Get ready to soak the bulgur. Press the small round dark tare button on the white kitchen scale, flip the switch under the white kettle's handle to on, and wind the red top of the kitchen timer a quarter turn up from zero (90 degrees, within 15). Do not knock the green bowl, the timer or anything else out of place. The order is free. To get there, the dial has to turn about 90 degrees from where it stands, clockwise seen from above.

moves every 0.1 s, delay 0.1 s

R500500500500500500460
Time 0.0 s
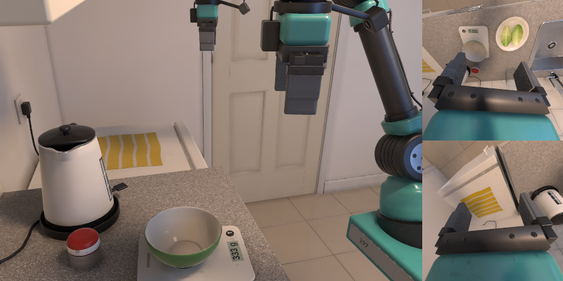C524 R497543508500600500495500400094 L528540368500600501496501400094

R501505493500499501460
R502513482499497502460
R504521471499495503460
R505528462499494505460
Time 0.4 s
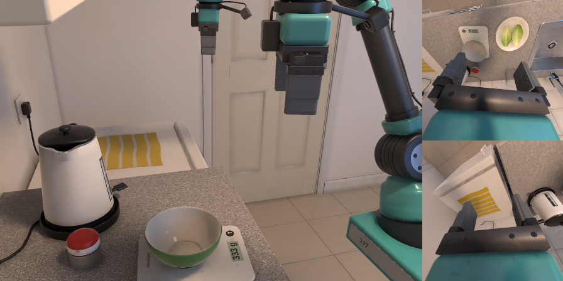C524 R498547503498600499498499400067 L528540368500600501496501400094

R505531456499494506460
R505532454499493506460
R505531456498493506460
R506532455498493506465
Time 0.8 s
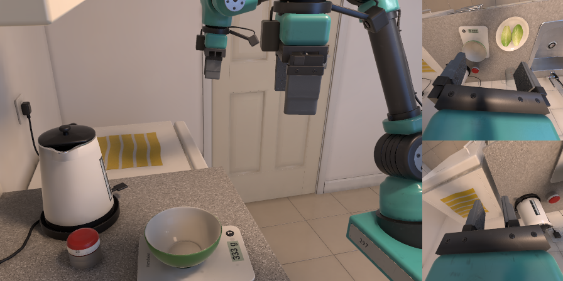C524 R500561484489599498508499400031 L528540368500600501496501400094

R506533455498493505500
R505533454498493505500
R505533454498493506500
R505532455499493506500
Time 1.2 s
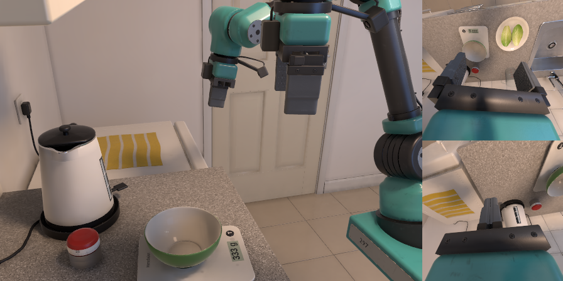C524 R502575464482598494519497402000 L528540368500600501496501400094

R505531456499493506500
R505533454498493506500
R506532455498493505500
R505532456498493505500
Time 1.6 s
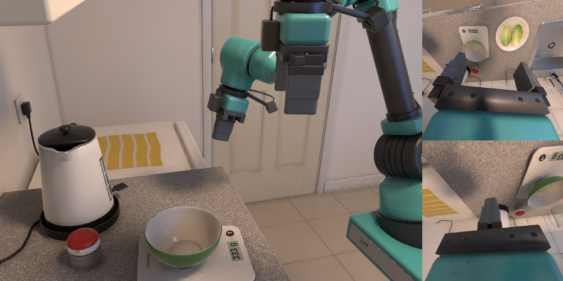C524 R505590445474596490529498404000 L528540368500600501496501400094

R505532456498494506500
R505533454499493506500
R504531457499493506500
R504529460498494505500
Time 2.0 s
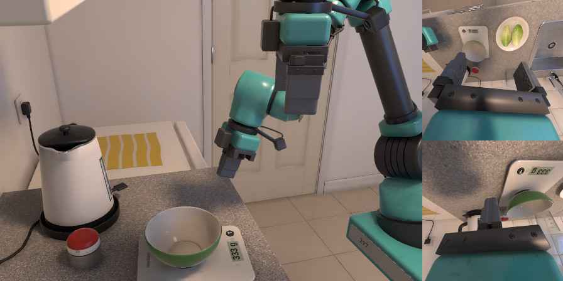C524 R507604425468593485539499408000 L528540368500600501496501400094

R504525464498495504500
R503520471499495504500
R502515480499496503500
R500508490
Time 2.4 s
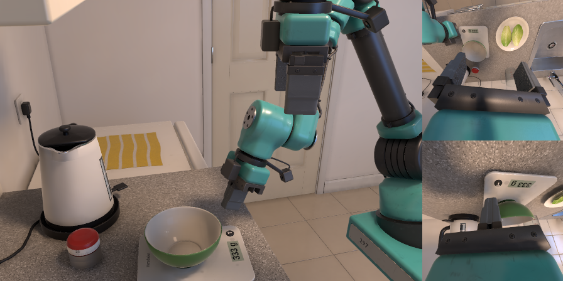C524 R510614410463591481546500411000 L528540368500600501496501400094

hold
hold
hold
hold
R496509495
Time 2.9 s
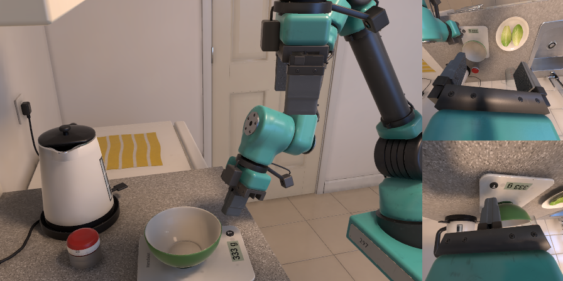C524 R509615409463591480547500412000 L528540368500600501496501400094

R492517491
R493519492
R495517495
R498515498
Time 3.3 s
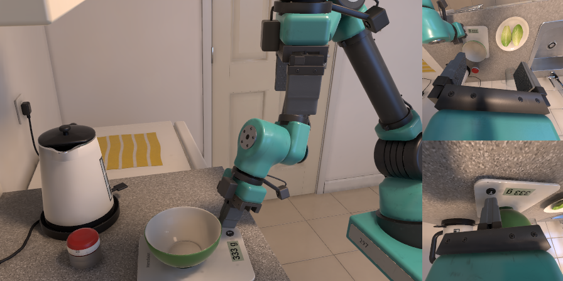C524 R507622406463591480547500412000 L528540368500600501496501400094

R500512499
hold
R499501499500500500510
R499502500500500500505
